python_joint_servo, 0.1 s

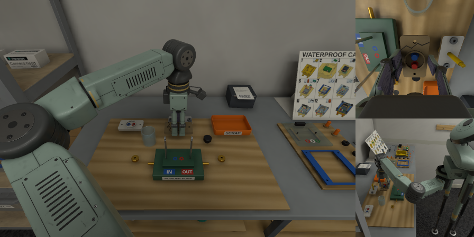R joints -54 106 77 104 70 98 37, 694 -3 960, -1 0 -100, 100 0 -1, 55. Torso joints 616. Base. Head 0 39. Camera 242 0 1357, 78 0 -63, 0 -100 0
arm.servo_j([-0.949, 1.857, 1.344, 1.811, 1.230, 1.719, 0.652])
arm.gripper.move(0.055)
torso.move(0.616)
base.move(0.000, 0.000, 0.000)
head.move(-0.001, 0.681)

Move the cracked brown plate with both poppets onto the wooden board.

arm.servo_j([-0.952, 1.802, 1.413, 1.854, 1.302, 1.656, 0.642])
arm.gripper.move(0.046)
